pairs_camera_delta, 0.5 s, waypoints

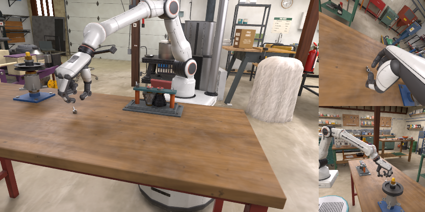R -328 -18 828, -4 94 35, -53 28 -80, 10, tips 24 44 154, 25 89 156, 9 62 105, -14 57 94, -31 56 85. Base. Camera 334, 5 -94 -35

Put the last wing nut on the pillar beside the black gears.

position x=-4 y=+14 z=-2 rotation rx=+0.0 ry=-0.2 rz=+0.5 grip=-1 thumb thumb_x=+0 thumb_y=+0 thumb_z=-1 index index_x=+0 index_y=+0 index_z=+0 middle middle_x=+0 middle_y=+0 middle_z=+0 ring ring_x=+0 ring_y=+1 ring_z=-1 little little_x=+0 little_y=+0 little_z=+0 | base forward=+0 left=+0 turn_left=+0.0
